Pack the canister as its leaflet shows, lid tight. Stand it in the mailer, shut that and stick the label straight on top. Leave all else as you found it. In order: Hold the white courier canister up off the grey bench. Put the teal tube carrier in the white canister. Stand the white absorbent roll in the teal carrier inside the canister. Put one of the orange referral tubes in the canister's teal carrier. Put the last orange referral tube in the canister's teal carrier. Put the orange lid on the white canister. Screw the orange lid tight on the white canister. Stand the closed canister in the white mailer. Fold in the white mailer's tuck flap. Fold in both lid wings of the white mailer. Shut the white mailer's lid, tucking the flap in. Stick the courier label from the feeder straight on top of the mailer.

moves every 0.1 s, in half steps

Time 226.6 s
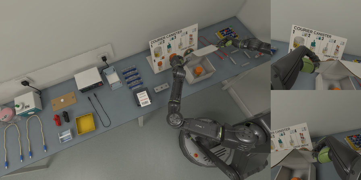C567 R646741439422563495493500600000t515538624i523551624m506553626r490542556l478542551e752710380 L576742411559563551565500424000t515461624i524449625m506446625r490457556l478458551e548716292

R502502454505524496500r500502499 L526500464501478505500
R497500451501538498500 L533500469499464502500
R489498453495546501500e472532504 L537500473496454495500e517532515
R481496454487550506500e453526511 L543498479493450489500e522528532
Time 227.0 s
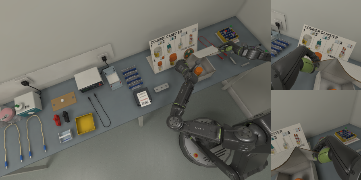C567 R646742431425564517523502597000t514539624i523552624m506553626r490543556l478542551e751716379 L581742405542564564584499446000t514460624i524448625m506446625r490457556l478458551e549721289

R477496453482550510500e440524515 L548498482493452481500e530528546
R472496453480548514500 L552500487493452477500e537530555
R469496455479548515500 L555500491495454474500
R462496458481546519500 L555502498498456473500
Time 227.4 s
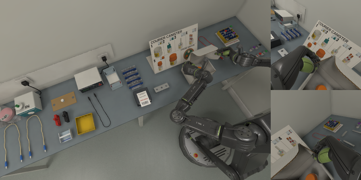C567 R641742423428561534555520581000t515537624i523552624m506552625r490543556l478542551e738721381 L590742402528560575596481479000t515461624i524448626m506447624r490457556l478458551e556727299

R458496465486542519500 L553502504499458474500
R456498469489532514500 L551504508500468481500
R456502469491520511500 L549508508500480488500
R468512464497508512500 L544518496503492490500t502485495m500504499e525516520
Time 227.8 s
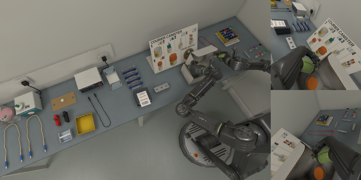C567 R634742418432557547570531564006t516534625i523555625m506555627r490543556l478542551e722726381 L599742404517556581595469501004t516465625i524446626m506446625r490457556l478458551e567733310

R484524460506498513500e495548478 L536528482510500495500e509526489
R497536458518492516500t500516495m499490495e521570461 L528540473521506504500e507552458
R503542460529490518500e537580447 L521546469532510510500e511570432
R508548463535486516500e548580440 L517550468534514514500e513574417
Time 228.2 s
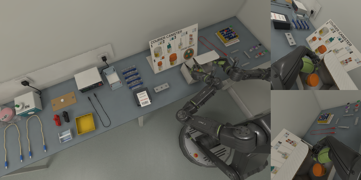C567 R636749411426541554566526570007t517534625i524557626m505555627r490543556l478542551e725740374 L602750397516540590596474494005t517465625i525444627m507446625r490457556l478458551e569743302

R508550467534482514500e555572437 L515550472533516515500t499483495e514566412
R509550473529480510500e554556442 L512550477527518514500e510550417
R509548477524480507500e552538450 L508548479521520512500e505534426
R506538483516482505500e539524463 L507540485513518510500e504520444
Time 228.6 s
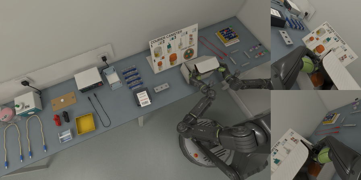C567 R639759407419526553557513581007t516534625i524557626m505555626r490543556l478542551e736752361 L603759392522525594597486481005t517465625i525444627m507446625r490457556l478458551e571754284

R501526487508486502500e527514474 L506528490508514507500e503512464
R499514490504490500500
L507506500i497512496m499503499
hold
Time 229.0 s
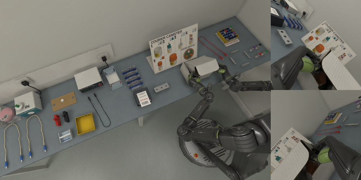C567 R640761406417523551554511583007t516534625i524557626m505555626r490543556l478542551e739754358 L603762391524523594597489478005t516465625i525443627m506446625r490457556l478458551e571756279

R494500494
Lt500488496i497510497m500502499
R494498494t500508497i499498499m500498498r500499502l500499501 Lt500496499i499503499m500501500
Rt499494499i501511500m501512499r500499503l500499503e499508490 L508498502t500501500i500499500m500499500e509508496
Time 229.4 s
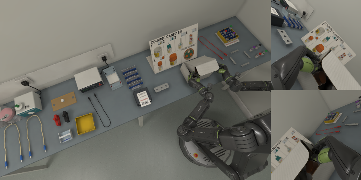C567 R640761406417523551554511583008t516534625i524558626m505556626r490543557l478541552e739754358 L603761391525523594597489477006t517466626i525443627m506446625r490457556l478458551e571756279

R494496494t499484499i500516500m501520500r500498508l501498507 Lt500503500i500497500m500497500
Rt498481500i501517500m501520500r500499505 Lt500505500i500495500m500494500
R498498499t499488500i499514499l500499504 Lt499514499i500487498m500485500r500502504l500502504
R500502500i499509498r500500502l500500502e500510488 L503502499t499510499i500486497m500488500r500501503l500501503e509508494
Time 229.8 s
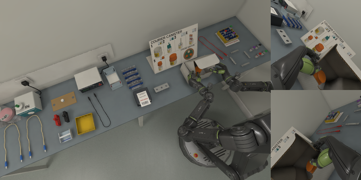C567 R639761406416524549553511584046t515517625i524579625m507577626r490541563l479539558e739755357 L604762392526523594596489476026t516475625i525433626m506435625r490458558l478459553e572757279

Re499514483 Lt499505499i499488497m500492500r500502506l501502505e515514490
R502498497i500498500r500500502 L500498496t499499499i498497499r500501504l500500503
R506494494i500496501 L499496490i498503501m500499500r500500504l500500503e509508489
R512494491r500499501 L498496485i499505501r500500502l500500502e510510480
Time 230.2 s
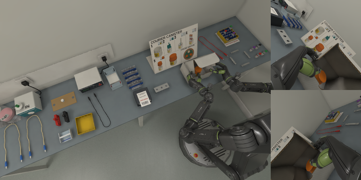C567 R640761405416524549553511584047t515516624i523579625m507578626r490541565l479539559e740757354 L603762390526524594596488476032t515476624i523428625m506430625r490459563l478460557e575759276

R524492484r500499501 L493490473r500500502e506508466
R537484478501500498500 L486486461498502503500r500500502l501500501e498502457
R543470475503500490500 L472486465493506508500i500501500r500500502l501500501
R544456478505500480500 L457486479488512512500r500501501
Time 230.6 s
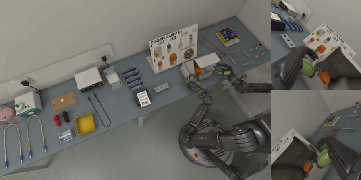C567 R648757400418527550553507584046t515516624i523578625m507578626r490540566l479539559e746755353 L599760384528528592596491473031t515476624i523430625m506430625r490459565l479460559e573759269

R534436483508498467500 L445492513481524516500r500501501l500501501
R521416492512494458500 L443498547478532517500
R503404499513490452500e474456562 L453500570479534515500e441430551
R487396506515486448500e453444574 L470502576484532514500e458440561
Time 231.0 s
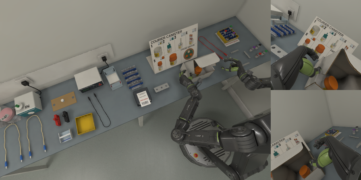C567 R651739399427549549547483587046t515516624i523578625m507578626r490540566l479539559e746748362 L588760394543545578588497453030t515476624i523431625m506430625r490460566l478461559e559745273

R471394508515482448500e437436576 L486498562490526513500
R457396509514478450500e429426574 L498496541495516509500
R445406509511474451500e427420566 L503496518498508503500
R437422511508472451500e427418554
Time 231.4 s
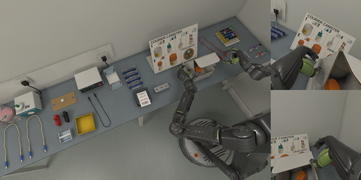C567 R641719401442569542520462590046t515516624i523578625m507578626r490540566l479539559e731732378 L588760402549550571582499443030t515476624i523431625m506430625r490460566l478461559e556738282

R433444513507472450500e431424540
R433464513507474450500e434430528
R435488510502476450500e437442518
R438510509500478451500e434448509
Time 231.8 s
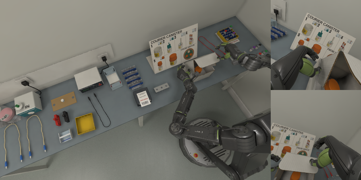C567 R627714404465587535486459590046t515516624i523578625m507578626r490540566l479539559e716716385 L588760402549550571583499443030t515476624i523431625m506430625r490460566l478461559e556738282

R445524506498482454500
R455530505499486460500
R470526503499490471500
R483518501499494483500
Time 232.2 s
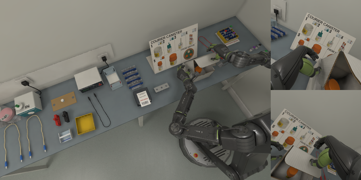C567 R618721405486594531467466588046t515516624i523578625m507578626r490540566l479539559e704710384 L588761402549550571583499444030t515476624i523431625m506430625r490460566l478461559e556738282

R493510500498496492500
R500502500499498497500
hold
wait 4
R504498500
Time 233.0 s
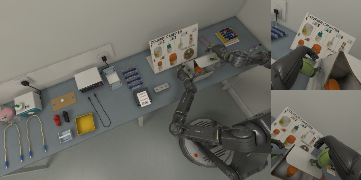C567 R617722405488595530465468588046t515516624i523578625m507578626r490540566l479539559e703709384 L588760402549550571583499444030t515476624i523431625m506430625r490460566l478461559e556738282

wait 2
R504498498
hold
L503498499
L504502505
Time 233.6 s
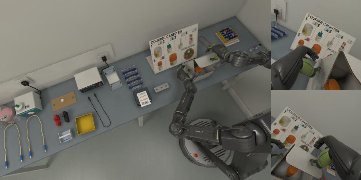C567 R617722405488595530465468588046t515516624i523578625m507578626r490540566l479539559e703709384 L588761402549550571583499444030t515476624i523431625m506430625r490460566l478461559e556738282

L505508510
L505512510
L505516508
L504514505
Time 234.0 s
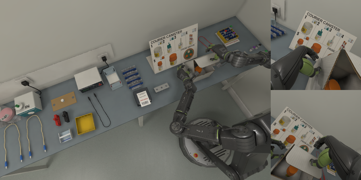C567 R617722405488595530465468588046t515516624i523578625m507578626r490540566l479539559e703709384 L588764404549550571582499443030t515476624i523431625m506430625r490460566l478461559e557740284

L502510501
L503506499
L503506499
L503504499
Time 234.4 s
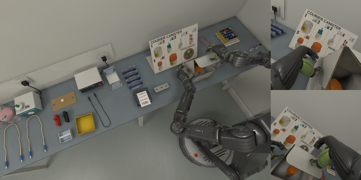C567 R617722405488595530465468588046t515516624i523578625m507578626r490540566l479539559e703709384 L588766405549550571582499443030t515476624i523431625m506430625r490460566l478461559e558741284

L501502498
L501502498
L504502498
L504502498
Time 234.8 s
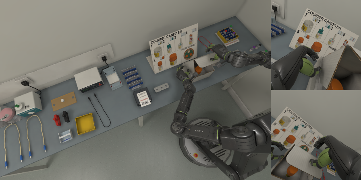C567 R617722405488595530465468588046t515516624i523578625m507578626r490540566l479539559e703709384 L588767404549550571583499444030t516475624i523431625m506430625r490460566l478461559e559742283

hold
Lt498501501
hold
R503500499 Lt497501501
R499508502496500500500 L504502500
R495518504490500497500 Lt496501500
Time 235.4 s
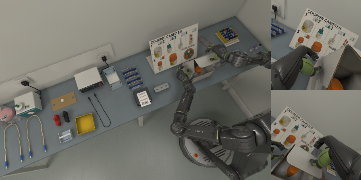C567 R617723405489595529465469588046t515516624i523578625m507578626r490540566l479539559e703710384 L588767404549550571582499443030t517475625i523431625m506430625r490460566l478461559e559742283

R495528504485502493500
R495538504483502494500 Lt495502500
R499540497489500495500 L503504499
R503540490 Lt495502499
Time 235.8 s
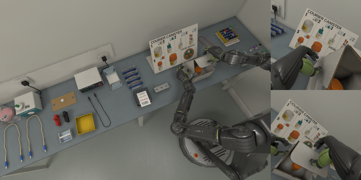C567 R616731405493598519464480591046t515517624i523578625m507578626r490540566l479539559e701713383 L588767404549550571582499443030t517475625i523431625m506430625r490460566l478461559e559742283

R506544487503500502500e511522497
R507548488510500506500 Lt494502499
R509550489515500507500t501500500
R506552490517500506500 Lt493502500
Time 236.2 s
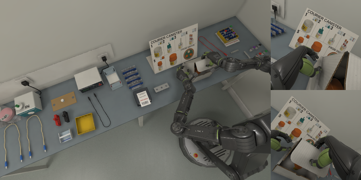C567 R617741403490596525465473590048t515515625i523578625m507578626r490540566l479539559e704719382 L588767404549550571582499443030t517475624i523431625m506430625r490460566l478461559e559742283

R505552491517500506500
R505552491515500507500i501499500
R505550491513500506500t500502500 Lt493502501
R504546493513498506500m499499499
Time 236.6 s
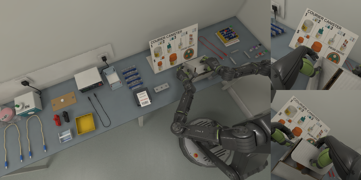C567 R617752401486592536467462586048t515515624i524578625m507578626r490540566l479539559e707727380 L588767404549550571582499443030t516475624i523431625m506430625r490460566l478461559e559742283

R505538491511498505500e511518493 L503504499t492502500
R507530488t501503499i499498500
R508522491t501503500 Lt492503500
R507516492t501508499i499496500m500497500r500500499
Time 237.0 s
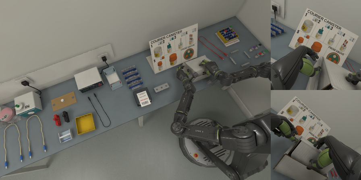C567 R618759399484590540467456584049t515514624i524578625m506578625r490540566l479539559e709730378 L588767405549550571582499443030t516475624i523431625m506430625r490460566l478461559e559742284

Rr500500497l500500498
Rt500508499
Rm501496499r500500497l500500497 L504504498
Lt492503499
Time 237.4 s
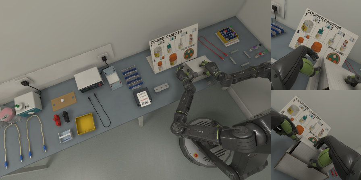C567 R618759399484590541467456584047t515516624i524578626m506578625r490540563l478539557e709731378 L588767404549550571582499443030t515475625i523431625m506430625r490460566l478461559e559742284

Rr500501498l501501498 Lt492503499
Rt499506500
Rr499501498l500501498
hold
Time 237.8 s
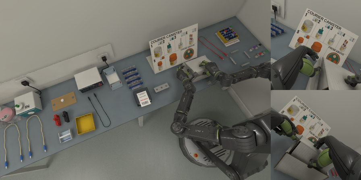C567 R618759399484590541467456584046t515516624i524577626m507578625r490541560l479541554e709731378 L588767405549550571583499444030t515476624i523431625m506430625r490460566l478461559e559742284

Rt499505499m500497500r500501498
R503500499t499503500i500498500m500498500
R505502496502502501500t500501500i500499500m500499500r500500501
R507504492505502503500t500499500i500501500m500501500
R508506486506500501500t500497500i500503500m500503500l500500501
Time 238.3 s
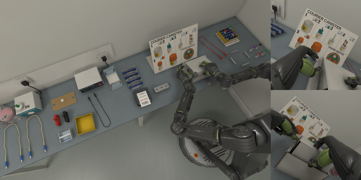C567 R618760398483589542468454583048t515515625i524578626m507578625r490541560l478541554e709731377 L588767405549550571583499444030t515476624i523431625m506430625r490460566l478461559e559742284

R511510481t500495500i500505500m500505500
R511514481494500499500t500488500i500512500m500512500r500500502l500500502
R509518482486500496500i499511500m500512500r500498503
R508522484485502493500i499508499m499510500r500498503l500500502
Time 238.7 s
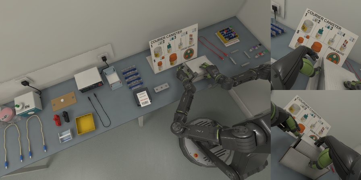C567 R620763394484591539467458584071t515505625i524592626m507591625r490541562l478541556e710734376 L588766405549550571583499444030t515475624i523431625m506430625r490460566l478461559e559742284

R507526488487502494500m499506500r500499503 Lt493503500
R506528494490500497500m499502500l500500502
R505528496493500496500i500498500e503504499
R504522498i500497500m500498500r500501501
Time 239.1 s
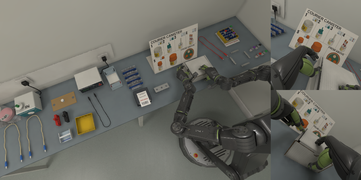C567 R621769392488594533466465588078t515503624i523595625m506597625r490540565l478541558e710735375 L588766405549550571583499444030t515475624i523431625m506430625r490460566l478461559e559742284

R502514497497500501500i500496500m500496500l501498502
Ri500496500m500495500
Rm500494500r500500501l501499501
Ri500496501m501493500 Lt493504501
Rm501493500
Rm501492501 L501504498
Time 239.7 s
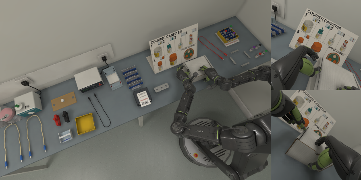C567 R621771392487594532467465588075t515503624i523592625m506595625r490540566l479539560e710736375 L588766405549550571583499444030t515475625i523431625m506430625r490460566l478461559e559742284

R505496496i501496501 L501498498t493504500
R504484493m500492501 L498488496
R505466489 L491472492t494503499
R508452484i500501500m500498500 L483458490t498501499
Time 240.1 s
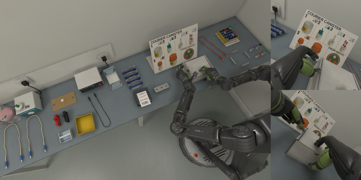C567 R622768391488594531466466588070t515503624i524588626m507587626r490540566l479539560e710735376 L587764404549550571583499444033t509479625i523431625m506430625r490460566l478461559e557740283

R508454484m500502500 L485458491t505498500
R507464488m500503500e495482509 L488468493t506497500
R504480493e496486507 L495482497
R504492498e496496502
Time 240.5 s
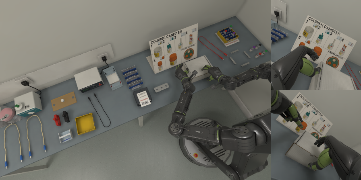C567 R623760388488594532466466588071t515503625i524590626m507590626r490540566l479539560e709732377 L584757403549550571583499444031t514476624i523431625m506430625r490460566l478461559e554736282

L503498499t501499500
hold
hold
Lt500504501i500495502m500504498
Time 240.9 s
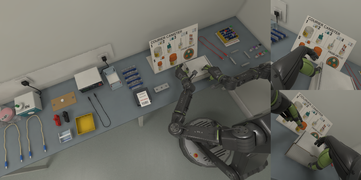C567 R623760388488594531466466588072t515503625i524590626m507590626r490540566l479539560e709732377 L584757403549550571583499444030t515476625i523430625m506430625r490460566l478461559e554736282

Lt500515502i498483503m499517486
Lt500527501i494472500m499526467
Lt500530497i493472496m500519462
Lt500521496i494482495m501507471
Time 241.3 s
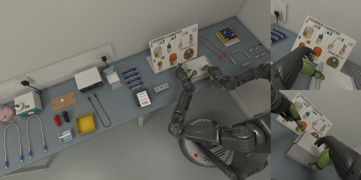C567 R623760388488594531466466588072t515503625i524590626m507590626r490540566l479539560e709732377 L584757403549550571583499444063t515506625i517399625m505456587r490460566l478461559e554736282

Li497492497m501501482
Lt500504499
Lm500500495
hold
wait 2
